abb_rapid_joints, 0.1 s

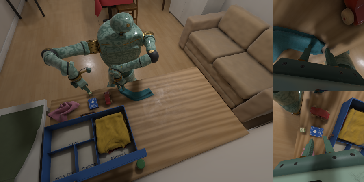R joints 144 65 -104 101 -107 120 -123, 519 -335 970, 4 17 -99, 86 49 12, 33. L joints 122 -9 -106 94 124 -94 79, 445 -89 777, 13 11 -99, -76 -62 -17, 45. Torso joints 136. Base. Camera 1056 -176 1677, -51 19 -84, 30 95 4
T_ROB_R: MoveAbsJ [144.3,65.2,-103.8,101.3,-106.6,119.8,-122.8], vmax, fine, tool0;
T_ROB_R: g_MoveTo 32.9;
T_ROB_L: MoveAbsJ [122.5,-9.4,-106.2,94.5,123.7,-94.3,79.2], vmax, fine, tool0;
T_ROB_L: g_MoveTo 45.2;
Set_torso [136.0];
Set_base [0.0,0.0,0.0];

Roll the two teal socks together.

T_ROB_R: MoveAbsJ [144.3,65.1,-103.8,101.3,-106.6,119.8,-122.9], vmax, fine, tool0;
T_ROB_L: MoveAbsJ [122.6,-9.4,-106.6,94.3,123.4,-94.5,79.2], vmax, fine, tool0;
T_ROB_L: g_MoveTo 39.3;
Set_base [0.0,0.1,0.0];
